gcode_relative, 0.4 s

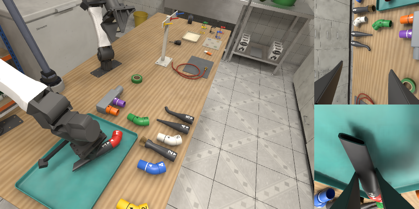R 441 -156 36, 17 42 -89, -97 25 -6, 29. L 273 180 310, 69 -15 -71, -71 2 -70, 75. Camera 772 -331 628, -34 63 -70, 83 56 10

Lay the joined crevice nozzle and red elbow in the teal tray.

T1 G91 G1 X0.5 Y0.2 Z-1.8 A0.0 B0.0 C0.0 S42.2
